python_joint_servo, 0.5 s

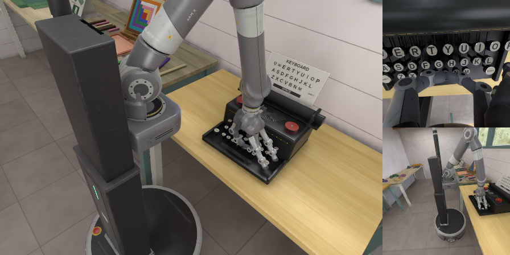R joints 31 29 -3 135 -11 17 62, 369 -219 57, 0 -6 -100, -3 -100 6, 0, tips 0 -12 158, 30 124 157, 0 8 160, -30 125 157. Torso joints 773. Base. Camera -283 -576 784, 52 53 -67, 74 -67 5
arm.servo_j([0.535, 0.503, -0.047, 2.354, -0.199, 0.291, 1.076])
arm.gripper.move(0.000)
arm.move_thumb(0.000, -0.012, 0.158)
arm.move_index(0.030, 0.124, 0.157)
arm.move_middle(0.000, 0.008, 0.160)
arm.move_ring(-0.030, 0.125, 0.157)
torso.move(0.773)
base.move(0.000, 0.000, 0.000)

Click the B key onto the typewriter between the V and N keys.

arm.servo_j([0.532, 0.496, -0.050, 2.356, -0.200, 0.297, 1.073])
arm.move_thumb(0.000, -0.013, 0.157)
arm.move_index(0.030, 0.117, 0.163)
arm.move_middle(0.000, 0.005, 0.159)
arm.move_ring(-0.030, 0.117, 0.163)
